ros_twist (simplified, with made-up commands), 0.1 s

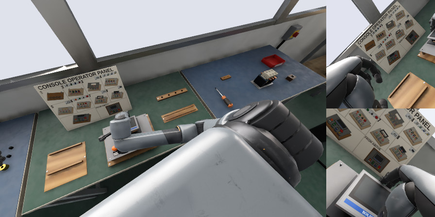R 461 -5 99, 1 -2 -100, 98 -18 1, 87, tips 17 -5 124, 28 99 126, 6 97 124, -17 98 121. L 420 394 290, 0 0 -100, -91 42 0, 19, tips 18 -21 108, 26 -70 109, 6 -44 75, -13 -40 67. Base. Head -33 57. Camera 109 -37 715, 45 -29 -84, -54 -84 0

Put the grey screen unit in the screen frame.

right_twist: {linear: {x: -0.010, y: -0.006, z: -0.017}, angular: {x: 0.00, y: 0.00, z: 0.00}}
right_gripper: {position: 0.072}
right_thumb: {thumb_x: 0.000, thumb_y: 0.000, thumb_z: 0.000}
right_index: {index_x: 0.000, index_y: 0.000, index_z: 0.000}
right_middle: {middle_x: 0.000, middle_y: 0.000, middle_z: 0.000}
right_ring: {ring_x: 0.000, ring_y: 0.000, ring_z: 0.000}
left_twist: {linear: {x: 0.000, y: 0.000, z: 0.000}, angular: {x: 0.00, y: 0.00, z: 0.00}}
left_gripper: {position: 0.019}
left_thumb: {thumb_x: 0.000, thumb_y: 0.000, thumb_z: 0.000}
left_index: {index_x: 0.000, index_y: 0.000, index_z: 0.000}
left_middle: {middle_x: 0.000, middle_y: 0.000, middle_z: 0.000}
left_ring: {ring_x: 0.000, ring_y: 0.000, ring_z: 0.000}
cmd_vel: {linear: {x: 0.000, y: 0.000}, angular: {z: 0.00}}
head: {pan: 0.00, tilt: 0.00}
